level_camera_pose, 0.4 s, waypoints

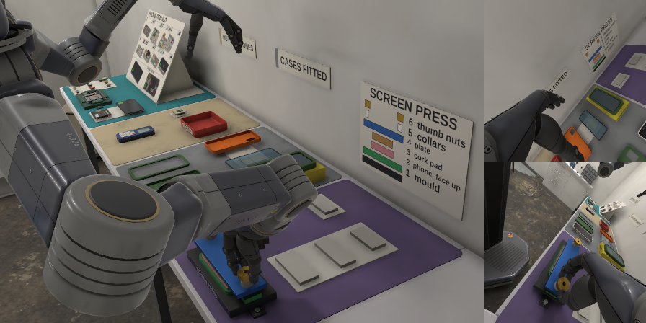R -41 542 689, 0 100 0, -47 0 88, 19, tips 11 31 124, 25 63 125, 6 65 125, -10 43 56, -22 42 51. L -94 297 1209, 0 100 0, -99 0 -14, 96, tips 15 12 123, 21 -106 124, 4 -106 125, -13 -107 122, -28 -104 102. Base. Camera 610, -4 44 90, 100 9 0
R490635422500600500453500588019t500500500i500500500m500500500r500500500l500500500 L477574552500600500401500486096t500500500i500500500m500500500r500500500l500500500 B500500500

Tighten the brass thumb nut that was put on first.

R490635423500600499498501600003t513524491i497489496m500488495 L477574552500600499401500486096
